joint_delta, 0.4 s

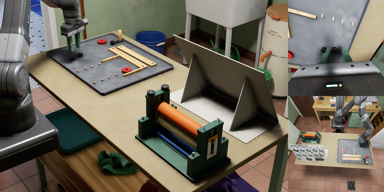R joints -47 48 73 0 58 116, 498 369 85, 0 0 -100, -94 -35 0, 38. Torso joints 499. Base. Camera -288 -1275 890, 50 70 -51, 81 -59 -1

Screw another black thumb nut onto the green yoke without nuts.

R478549466499481443500 B500500500
